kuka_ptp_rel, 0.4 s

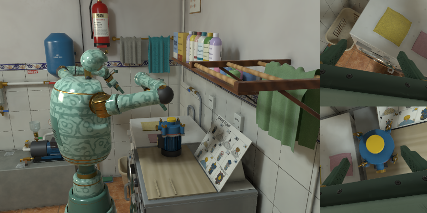R joints 109 40 -85 129 123 -134 -26, 443 -178 328, 54 -21 -81, -35 -93 0, 110. L joints 47 106 -38 122 104 -61 -140, 432 457 296, 61 -4 -79, -6 -100 1, 110. Torso joints 373. Base. Camera -395 -1540 797, 49 82 -28, 86 -52 0

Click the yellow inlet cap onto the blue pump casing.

R: PTP_REL {A1 3.51, A2 -0.42, A3 -1.21, A4 2.57, A5 3.48, A6 0.22, A7 3.30}
L: PTP_REL {A1 -0.01, A2 -0.01, A3 0.07, A4 0.03, A5 0.03, A6 -0.05, A7 0.06}
